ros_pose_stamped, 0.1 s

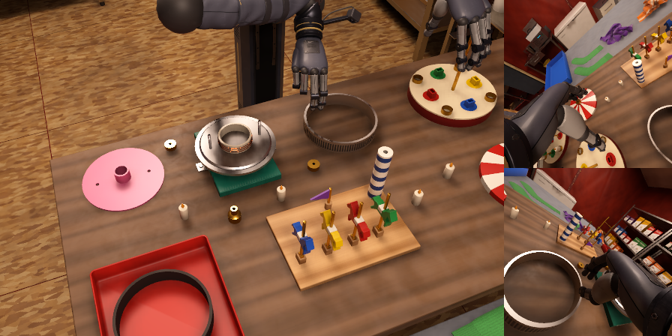R 491 -106 79, 34 -14 -93, 87 -34 36, 21, tips 15 29 125, 24 65 125, 6 65 126, -10 40 66, -22 39 59. L 613 98 248, 0 0 -100, -100 0 0, 96, tips 15 12 123, 21 -106 124, 4 -106 125, -13 -107 122, -28 -104 102. Base. Camera 1233 -533 833, -61 22 -76, 36 93 -2
right_pose: {position: {x: 0.4912, y: -0.1057, z: 0.0795}, orientation: {x: 0.813, y: 0.553, z: 0.102, w: 0.153}}
right_gripper: {position: 0.0209}
right_thumb: {thumb_x: 0.0148, thumb_y: 0.0288, thumb_z: 0.1245}
right_index: {index_x: 0.0239, index_y: 0.0646, index_z: 0.1252}
right_middle: {middle_x: 0.0065, middle_y: 0.0648, middle_z: 0.1256}
right_ring: {ring_x: -0.0098, ring_y: 0.0400, ring_z: 0.0659}
right_little: {little_x: -0.0216, little_y: 0.0394, little_z: 0.0594}
left_pose: {position: {x: 0.6134, y: 0.0981, z: 0.2475}, orientation: {x: 0.707, y: -0.707, z: -0.001, w: 0.000}}
left_gripper: {position: 0.0960}
left_thumb: {thumb_x: 0.0151, thumb_y: 0.0120, thumb_z: 0.1231}
left_index: {index_x: 0.0211, index_y: -0.1057, index_z: 0.1242}
left_middle: {middle_x: 0.0040, middle_y: -0.1062, middle_z: 0.1253}
left_ring: {ring_x: -0.0125, ring_y: -0.1069, ring_z: 0.1215}
left_little: {little_x: -0.0281, little_y: -0.1044, little_z: 0.1022}
base: {forward: 0.0000, left: 0.0000, turn_left: 0.000}

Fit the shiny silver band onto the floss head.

right_pose: {position: {x: 0.4632, y: -0.0624, z: 0.0743}, orientation: {x: 0.808, y: 0.560, z: 0.104, w: 0.152}}
right_gripper: {position: 0.0208}
right_thumb: {thumb_x: 0.0149, thumb_y: 0.0283, thumb_z: 0.1245}
right_index: {index_x: 0.0238, index_y: 0.0643, index_z: 0.1252}
right_middle: {middle_x: 0.0065, middle_y: 0.0649, middle_z: 0.1255}
right_ring: {ring_x: -0.0099, ring_y: 0.0399, ring_z: 0.0659}
right_little: {little_x: -0.0211, little_y: 0.0394, little_z: 0.0592}
left_pose: {position: {x: 0.6133, y: 0.0985, z: 0.2484}, orientation: {x: 0.707, y: -0.707, z: -0.001, w: 0.001}}
